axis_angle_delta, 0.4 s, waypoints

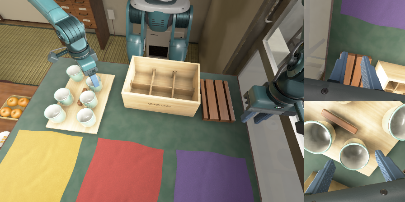R 441 -224 833, 0 -1 -100, -73 -69 0, 76. L 593 324 923, 0 0 -100, 0 -100 0, 26. Base. Camera 828 56 1342, -52 -5 -85, -12 99 2

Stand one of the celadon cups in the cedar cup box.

right position: 0.1 0.1 -2.4; gripper: 7.2
base: 0.0 0.0 0.0
